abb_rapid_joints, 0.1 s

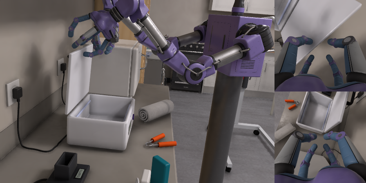R joints 66 -15 63 82 -145 126, 746 29 344, 15 52 -84, 76 -61 -24, 39, tips 0 -29 179, 29 0 178, 0 29 178, -29 0 178. L joints 60 6 78 54 -109 -67, 865 250 394, 73 -22 -65, 29 96 -1, 75, tips 0 47 179, 48 0 179, 0 -47 179, -47 0 179. Camera 871 1412 546, -21 -93 -29, -98 20 8
T_ROB_R: MoveAbsJ [66.1,-14.8,63.2,81.7,-145.1,125.7], vmax, fine, tool0;
T_ROB_R: g_MoveTo 38.8;
T_ROB_R: Set_thumb [0.0,-29.5,179.0];
T_ROB_R: Set_index [29.0,0.0,178.4];
T_ROB_R: Set_middle [0.0,29.0,178.4];
T_ROB_R: Set_ring [-29.0,0.0,178.4];
T_ROB_L: MoveAbsJ [59.7,6.1,77.5,53.7,-108.7,-67.4], vmax, fine, tool0;
T_ROB_L: g_MoveTo 75.2;
T_ROB_L: Set_thumb [0.0,47.4,178.7];
T_ROB_L: Set_index [48.5,0.3,179.0];
T_ROB_L: Set_middle [0.0,-47.3,178.8];
T_ROB_L: Set_ring [-46.5,0.3,179.3];

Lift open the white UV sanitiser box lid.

T_ROB_R: MoveAbsJ [66.0,-14.8,63.2,81.8,-145.2,125.8], vmax, fine, tool0;
T_ROB_R: g_MoveTo 39.2;
T_ROB_R: Set_thumb [0.0,-30.1,178.3];
T_ROB_R: Set_index [29.3,0.0,178.6];
T_ROB_R: Set_middle [0.0,29.3,178.6];
T_ROB_R: Set_ring [-29.3,0.0,178.6];
T_ROB_L: MoveAbsJ [59.8,5.8,77.5,52.0,-105.7,-68.8], vmax, fine, tool0;
T_ROB_L: g_MoveTo 74.5;
T_ROB_L: Set_index [44.2,0.5,178.1];
T_ROB_L: Set_middle [0.0,-46.7,178.9];
T_ROB_L: Set_ring [-46.6,0.4,179.2];
